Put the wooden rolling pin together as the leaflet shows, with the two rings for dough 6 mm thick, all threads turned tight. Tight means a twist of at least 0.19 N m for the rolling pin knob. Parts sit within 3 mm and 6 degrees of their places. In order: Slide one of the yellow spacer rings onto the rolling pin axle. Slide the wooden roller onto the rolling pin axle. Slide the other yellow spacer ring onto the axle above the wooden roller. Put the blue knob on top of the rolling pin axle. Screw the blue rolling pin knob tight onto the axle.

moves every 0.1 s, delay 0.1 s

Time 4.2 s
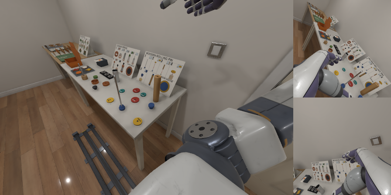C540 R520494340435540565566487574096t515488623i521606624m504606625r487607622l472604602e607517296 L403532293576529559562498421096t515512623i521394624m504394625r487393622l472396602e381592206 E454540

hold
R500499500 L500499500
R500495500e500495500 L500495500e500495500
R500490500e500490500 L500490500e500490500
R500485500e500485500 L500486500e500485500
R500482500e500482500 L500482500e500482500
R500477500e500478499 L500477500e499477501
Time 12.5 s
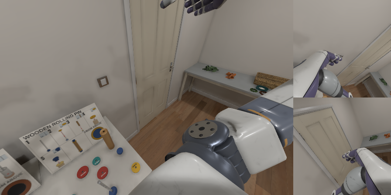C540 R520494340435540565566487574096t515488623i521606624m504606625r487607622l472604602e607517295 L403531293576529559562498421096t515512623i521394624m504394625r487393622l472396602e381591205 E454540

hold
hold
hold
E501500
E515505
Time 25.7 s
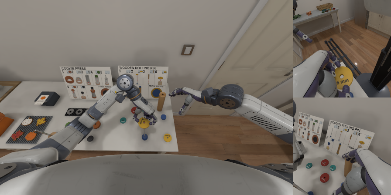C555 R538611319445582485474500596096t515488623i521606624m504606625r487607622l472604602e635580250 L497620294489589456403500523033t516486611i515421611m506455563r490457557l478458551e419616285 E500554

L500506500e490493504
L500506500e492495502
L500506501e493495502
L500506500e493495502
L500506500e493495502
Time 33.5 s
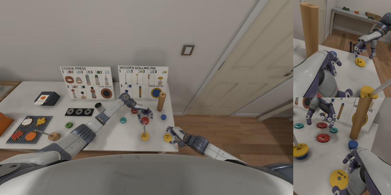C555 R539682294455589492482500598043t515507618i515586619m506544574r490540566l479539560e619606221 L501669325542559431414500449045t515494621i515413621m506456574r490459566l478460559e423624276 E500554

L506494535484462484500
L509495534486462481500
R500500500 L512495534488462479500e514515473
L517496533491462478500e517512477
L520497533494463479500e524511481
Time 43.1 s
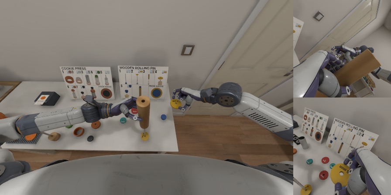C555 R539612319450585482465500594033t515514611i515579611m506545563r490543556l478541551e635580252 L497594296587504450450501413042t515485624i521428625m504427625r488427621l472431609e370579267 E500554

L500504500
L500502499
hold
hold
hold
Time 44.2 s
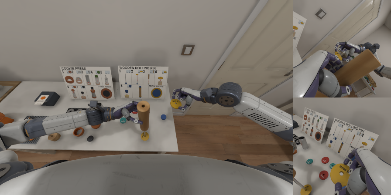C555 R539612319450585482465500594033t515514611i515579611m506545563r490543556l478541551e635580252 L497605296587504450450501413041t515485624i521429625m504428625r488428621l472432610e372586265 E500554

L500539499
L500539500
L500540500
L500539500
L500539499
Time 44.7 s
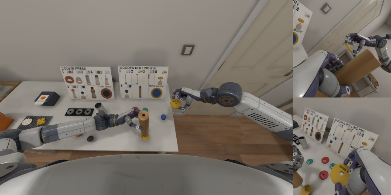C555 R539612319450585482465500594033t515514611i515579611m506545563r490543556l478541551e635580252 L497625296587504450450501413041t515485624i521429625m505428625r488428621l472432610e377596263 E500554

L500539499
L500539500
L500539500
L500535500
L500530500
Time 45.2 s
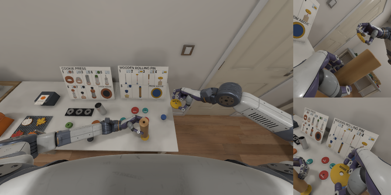C555 R539612319450585482465500594033t515514611i515579611m506545563r490543556l478541551e635580252 L497644296587504450450501413041t515485624i521429625m505428625r488428621l472432610e384606262 E500554

L500522500
L500514499
L500507499
hold
L500500500
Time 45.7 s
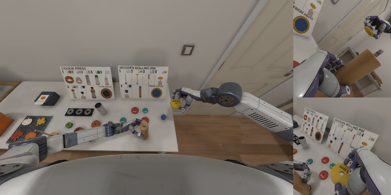C555 R539612319450585482465500594033t515514611i515579611m506545563r490543556l478541551e635580252 L497653296587504450450501413041t515485624i521429625m505428625r488428621l473432610e386609262 E500554

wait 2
R493500496500498500500 L500500500
R484500491500495499500
R471500484500490499500
R461500479501486498500
R455500475501482498500
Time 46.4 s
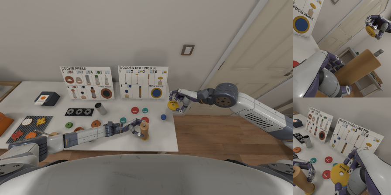C555 R531612314453585478457500590033t515514611i515579611m506545563r490543556l478541551e630588258 L497653296587504450450501413041t515485624i521429625m505428625r488428621l473432610e386609262 E500554

R453501475501480498500
R453503475501478498500
R453506475502477498500
R454511476502476498500
R458514478502476498500
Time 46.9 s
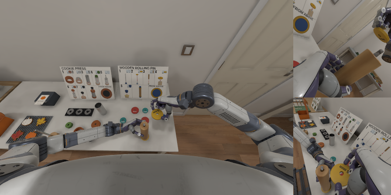C555 R508614301467588465428500569033t515514611i515579611m506545563r490543556l478541551e613602275 L497653296587504450450501413041t515485624i521429625m505428625r488428621l473432610e386609262 E500554

R468514482502481498500
R478511487502487499500
R490507493501494500500
hold
R500500500
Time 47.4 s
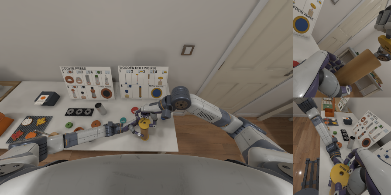C555 R497620294478589461413500549033t515514611i515579611m506545563r490543556l478541551e603607281 L497653296587504450450501413041t515485624i521429625m505428625r488428621l473432610e387609262 E500554

hold
Rt501511497l500500499
hold
R500500500
R500502500499500500500
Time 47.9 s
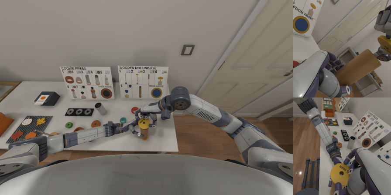C555 R497619295478589461413500550033t516514611i515580611m506545563r490543556l478541551e603607281 L497653296587504450450501413041t515485624i521429625m505428625r488428621l473432610e387609262 E500554

R500504501
R499506501499500499500
R499506500
R499506500
R500505500
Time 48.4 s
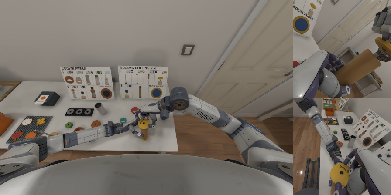C555 R496622295478589460413501550032t516514611i515580611m506545563r490543556l478541551e603608281 L497653296587504450450501413041t515485624i521429625m505428625r488428621l473432610e386609262 E500554

R501506500
R501506500
R500506500
R499505500
R500506500
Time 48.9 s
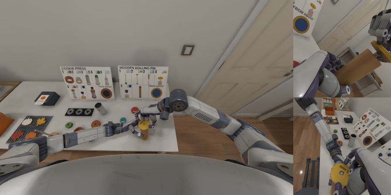C555 R496625295478589460413501549032t516514611i515580611m506545563r490543556l478541551e603608279 L497653296587504450450501413041t515485624i521429625m505428625r488428621l473432610e386609262 E500554

R500506500
R500506500
R500505500
hold
hold
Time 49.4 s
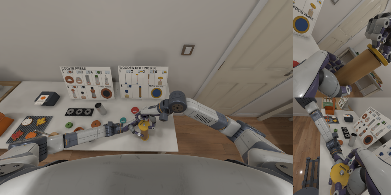C555 R496627295478589460413501549032t516514611i515580611m506545563r490543556l478541551e603609278 L497653296587504450450501413041t515485624i521429625m505428625r488428621l473432610e386609262 E500554

hold
Rt500510498i501490498
Rt500508501i500494503
Rt500500509i499505511m500499503r500499501l500500501
Rt500487513i498522512m500500506r500498503l501499502
Rt495476510i499526508m500501508r500499505l501498505
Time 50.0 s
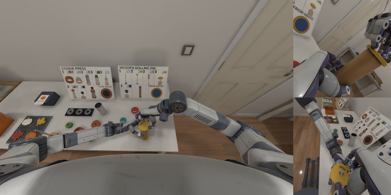C555 R496627295478589460413501550033t516515616i514582619m506544564r490543556l478541551e603609278 L497653296587504450450501413041t515485624i521429625m505429625r488428621l473432610e386609262 E500554

Rt497477504i501517502m500500506r500498505l501498507
Rt501486500i502505500m500500505r500499504l500499504
Rt503494499i502501500m500499504l500500502
Rr500500502l500500502
Rt500509501i500495502r500500504
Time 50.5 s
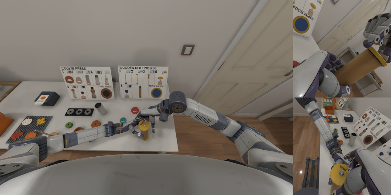C555 R496627295478589460413501550070t515489623i515604624m506544574r490541562l478539557e603609278 L497653296587504450450501413041t515485624i521429625m505428625r488428621l473432610e386609262 E500554

R502497503t500511501i500488501
R504495507t500514501i500488501
R512496518502500499500t500511500i500489500
R520501528504500498500t500504500i500499500 Lm499509497l499503499
R528513536506500497500t500505500i500496500m500500499r500500499
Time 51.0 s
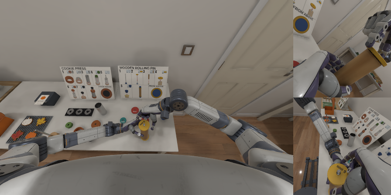C555 R500626300479590461413501550047t515505625i516589626m506544574r490541566l478539559e606606279 L497653296587504450450501413041t515485624i521429625m505428625r488428621l473432610e387609262 E500554

R532525539508500496500t500504500m500499500r500499500
R534534538509500495500i500498500m500499500
R533539534509500495500i499497500m500500501
R532543531509500495500t500504500i500496500m500500499r500500499
R531546528510500495500t499500500i500498500m500501500r500501500
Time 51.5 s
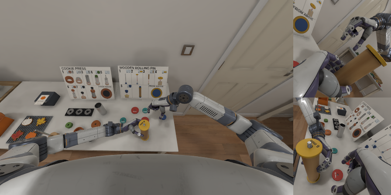C555 R515641318486595474413501550040t515509625i515586626m506543575r490540566l478539559e612603275 L497653296587504450450502413041t515485624i521429625m503429625r488428621l472432609e386609262 E500554

R530548525510500494500t500504500i500497500m500500499
R529551522510500494500t500499500i500500499m500500501
R527552519511500494500
R524552516512500494500 Lm501509497l501501500
R518541511511500495500i500501500
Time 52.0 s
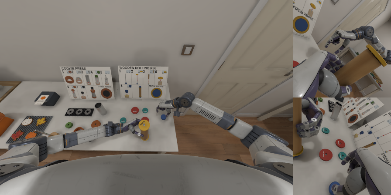C555 R530666331495599490413501549038t515510625i515584625m506543575r490541566l478539559e613606269 L497653296587504450450502413041t515485624i521429625m503429625r488428621l472432609e386609262 E500554

R511529507508500496500
R506515503505500497500
hold
hold
hold
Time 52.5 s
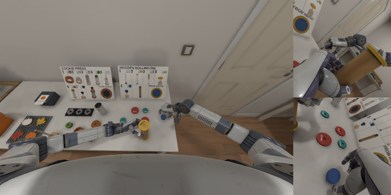C555 R535676333500600500413500549039t515510625i515584625m506543575r490541566l478539559e612608267 L497653296587504450450501413041t515485624i521429625m504428625r488428621l472432609e386609262 E500554

R500504500t500501500i500497500m500500499
R500510500t500507500i500492500m500500498r500500499l501500499
R500515500t500502500i500497500m500500499r499500500l501500500
R500518500t500509499i500491500m500500498r500500498l501500499
R499519500t500499500i500502500m500500501r500500501l500500501
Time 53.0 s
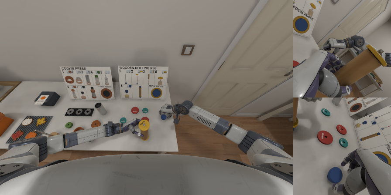C555 R535681334500600500413500549031t515514625i515578625m506543573r490540565l479539559e611609267 L497653296587504450450501413041t515485624i521429625m504428625r488428621l472432609e386609262 E500554

R499517500
R500511500r500500501
hold
hold
hold
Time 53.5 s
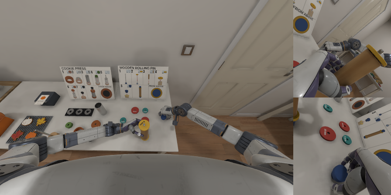C555 R535686333500600500413500549034t515513625i515581625m506543574r490540566l479539560e609611267 L497653296587504450450501413041t515485624i521429625m504428625r488428621l472432609e386609262 E500554

Rt500506500i500495500
hold
Ri500495500
Rt500505499i500496500
Ri500496500
Rt500500499i500499500
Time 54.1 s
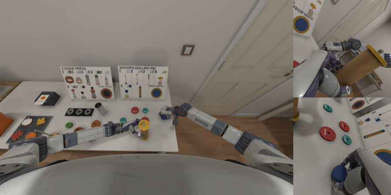C555 R535686333500600500413500549025t515519624i515576625m506543574r490540566l479539560e609611267 L497653296587504450450501413041t515485624i521429625m504428625r488428621l472432609e386609262 E500554

Rt500506499i501493499m500500499r500500499l500500499
Rt500513498i501487498m500500497r500500497l500500497
Rt501517497i502483497l501500497
R500498500m500500497r500500497
R500492500500499500500t502518496i502483496m500500497r500500497l501501498
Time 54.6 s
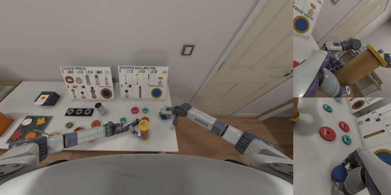C555 R535686333500600500413500549023t515520624i516573625m506543571r490540563l479539557e609611267 L497653296587504450450501413041t515485624i521429625m504428625r488428621l472432609e386609262 E500554

R499482499500494500500m500500497l501500498
R497467497500480500500m500500497r500500497l500500498
R496455494500465500500m500500497r500500497l500500498
R493447492500455500500
R492446491499453500500m500500497r500501497l500501498
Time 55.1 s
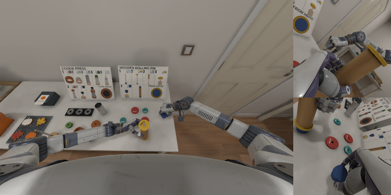C555 R533669331501600501401500511023t515520624i515573625m506544567r491540559l479540553e613603275 L497653296587504450450501413041t515485624i521429625m504429625r488428621l472432609e386609262 E500554

R489446490499453501500
R488447489499453501500
R486450487499453500500m500501498r499501499l500501499
R485452487499453499500
R483454486499453499500
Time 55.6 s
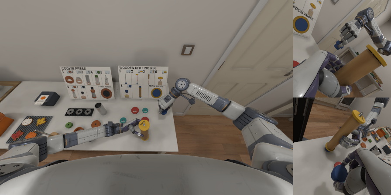C555 R527644326500600501423500437023t515520624i515573625m506544563r490542557l478541552e605595291 L497653296587504450450501413041t515485624i521429625m504429625r488428621l472432609e386609262 E500554

R482456485499453500500m500501499r500501499l500501499
R481459483499453500500e466478537
R480461482499453499500e467463539
R478465480500453499500e466450540
R477468479500453499500e463443537
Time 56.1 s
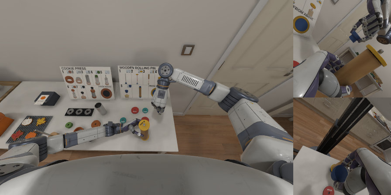C555 R518624317499600501492501400024t515520624i515573625m506545562r490543556l478542551e589580309 L497653296587504450450501413041t515485624i521429625m504429625r488428621l472432609e386609262 E500554

R476474477499454499500e458441532
R476477476499454499500e453440526
R475483475499454500500e449442519
R475487473500454500500e446460512
R474493472500455500500e448484506 Lt500467491r501503500l500502500
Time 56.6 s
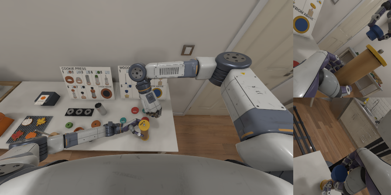C555 R506613305500600500566500425024t515520624i515573625m506545562r490543556l478542551e566553321 L497653296587504450450501413041t515485624i521429625m504428625r488428621l472432609e387609262 E500554

R474497471500457500500e450500502
R479500477500466500500e460500500
R486502483500477500500
R493501492500488500500
R498500497
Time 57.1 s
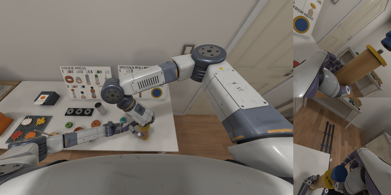C555 R497612295500600500595500467024t515520624i515573625m506545562r490543556l478542551e548552321 L497652296587504450450501413041t515484624i521429625m504428625r489427622l472432609e386608262 E500554

hold
hold
hold
R499501500
R499504501499500499500 Li499516497r500505499l500503499
R499506501t503518497r500501500
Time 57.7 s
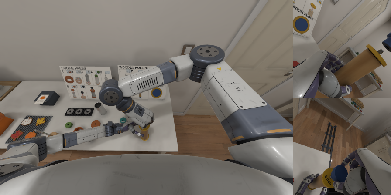C555 R497613295500600500595500468024t515520624i515573625m506545562r490543556l478542551e547553321 L497652296587504450450501413041t515484624i521429625m504428625r489428622l472432609e386608262 E500554

R500506501
R500506501
R500506500
R500507500
R500507500
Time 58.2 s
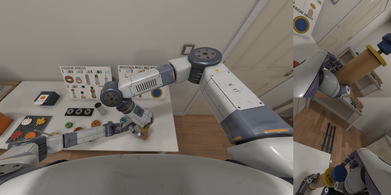C555 R497616295501600499595499468024t517520625i515573625m506545562r490543556l478542551e547555321 L497652296587504450450502413041t515484624i520429626m504428625r488428622l472432608e386608262 E500554

R500505500
hold
R500500500 L500500500
hold
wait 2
Rt500518496
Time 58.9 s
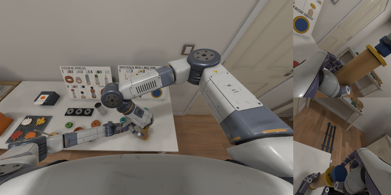C555 R497617295500600499595499468024t516520625i515573625m506545562r490543556l478542551e547555321 L497652296587504450450502413041t515484624i520429626m504428625r488428622l472432608e386608262 E500554

hold
R500500500500502500500
R500500500500507499500
R500500500500514499500e506497501
R500500500500526500500e509490501 L500501500
R500500500500537500500e520490502
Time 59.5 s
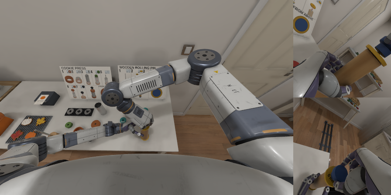C555 R497617295501600499590499456024t514520624i516573625m506545562r490543556l478542551e549554321 L497652296587504450450502413041t515484624i520429626m504428625r488428622l472432608e386608262 E500554

R500500500500548500500 L500502500
R501500500500555500500
R501500501500558500500t503517496 L500502501
R501500501500559500500 L500503501
R500500500501559500500 L500503500
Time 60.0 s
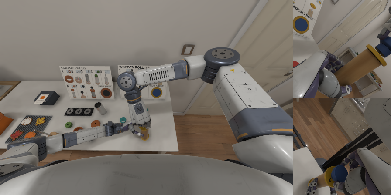C555 R497617295501600500524499403024t514520624i516573625m506545562r490543556l478542551e568556321 L497652296587504450450502413041t515484624i520429626m504428625r489428622l472433608e386608262 E500554

R500500499501559500500e556501487
R500500500500559501500e554495484 L499504500
R501500500500558501500
R501500500500553500500e541485484 L500504500
R500500500501548500500t504518496
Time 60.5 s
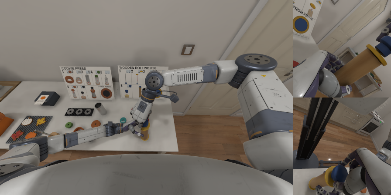C555 R497618295501600499431500428024t515520624i516573625m506545562r490543556l478542551e592554314 L497653296587504450450502413041t516484624i521429626m504428625r489428622l472433608e387609262 E500554

R500500500501543500500
R500500500501538500500e512477493
R500500500500536500500e505479496
R500500499500535499500
R501501499500537499500
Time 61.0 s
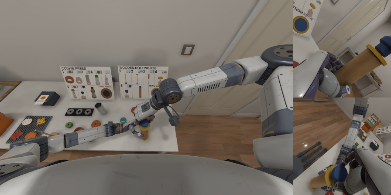C555 R497618295501600499401501489024t516520624i516573625m506545562r490543556l478542551e598546311 L497653296587504450450502413041t516484624i521429626m504428625r489428622l472433608e387609262 E500554

R500501500501539499500
R500501500501544498500
R500500500501550498500e473534512
R499501501501556498500e455531519
R499501501501559498500
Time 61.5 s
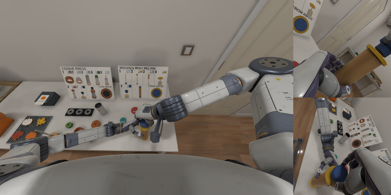C555 R497618295502600498420503560024t516520624i515573625m506545562r490543556l478542551e590560314 L497653296587504450450502413041t516484624i521429626m504428625r489428622l472433608e386609262 E500554

R499500500502560498500e427529519
R500500499502560498500e422509517
R500500499502559498500e423486514
R499500500502559498500e427465509 Lt498468492i500517496l501502500
R499500500502555498500e439462503
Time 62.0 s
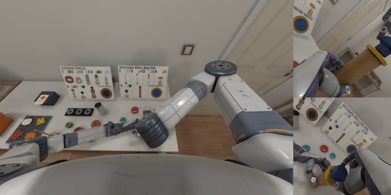C555 R497618295500600498509502600024t516520624i516573625m506545562r490543556l478542551e556560321 L497652296587504450450502413041t516484624i521429626m504428625r489428622l472433608e387609262 E500554

R500500500501546498500e459471500
R501500500500533498500e475484498
R501500500500517499500 Ll500501500
hold
hold
